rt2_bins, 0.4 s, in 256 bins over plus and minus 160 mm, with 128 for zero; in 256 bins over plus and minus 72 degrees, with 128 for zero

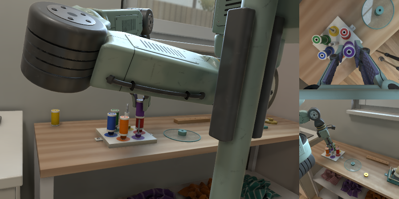R 533 81 132, 22 -22 -95, -71 -71 0, 26. Base. Camera -125 406 280, 87 -47 -18, -46 -88 9

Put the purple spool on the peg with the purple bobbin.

0 129 128 123 128 128 128 208 128 128 128
